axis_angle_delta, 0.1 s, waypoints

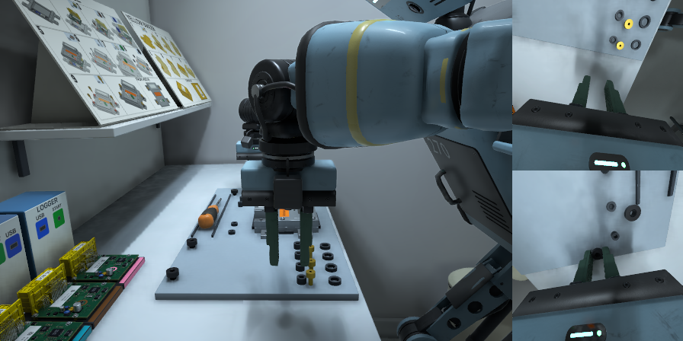R 531 -251 32, 1 0 -100, 100 1 1, 19. L 447 327 93, 0 0 -100, -100 3 0, 28. Base. Camera 451 759 308, 8 -97 -23, -100 -7 -4

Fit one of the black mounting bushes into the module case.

right position: 0.0 0.2 1.8; rotation: 0.37 0.93 -0.03 0.7; gripper: 0.0
left position: 0.0 -0.1 0.0
base: 0.0 0.0 0.0
